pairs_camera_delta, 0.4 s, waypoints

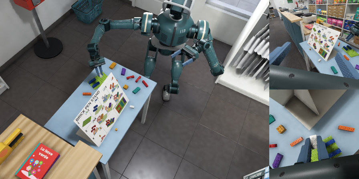R -254 -113 1585, 17 83 53, -90 35 -27, 14. L 281 -190 1382, -85 51 -14, -46 -56 70, 110. Base. Camera 1447, 5 -54 -84

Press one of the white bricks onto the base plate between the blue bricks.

R: position x=-76 y=+28 z=+49 rotation rx=-0.4 ry=-6.9 rz=-11.0 grip=-7 | L: position x=+0 y=+0 z=+0 | base forward=+0 left=+0 turn_left=+0.0
